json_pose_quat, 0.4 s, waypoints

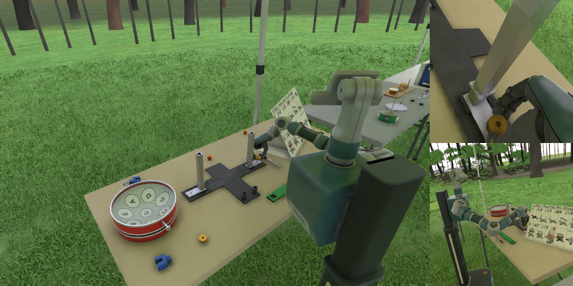R 605 -50 48, -15 10 -98, 60 80 -1, 23, tips 15 26 125, 23 64 125, 6 64 125, -10 43 56, -22 42 51. Base. Camera -404 501 822, 82 -25 -52, -31 -95 -1
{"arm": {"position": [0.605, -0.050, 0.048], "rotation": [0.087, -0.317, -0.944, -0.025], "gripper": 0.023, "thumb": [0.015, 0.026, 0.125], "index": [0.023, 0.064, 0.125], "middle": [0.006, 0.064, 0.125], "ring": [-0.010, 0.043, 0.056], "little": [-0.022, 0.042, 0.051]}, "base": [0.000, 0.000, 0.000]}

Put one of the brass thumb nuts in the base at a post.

{"arm": {"position": [0.607, -0.047, 0.040], "rotation": [0.081, -0.316, -0.945, -0.035], "gripper": 0.008, "thumb": [0.016, 0.037, 0.122], "index": [0.023, 0.059, 0.124], "middle": [0.006, 0.059, 0.123], "ring": [-0.010, 0.044, 0.056], "little": [-0.021, 0.042, 0.051]}}
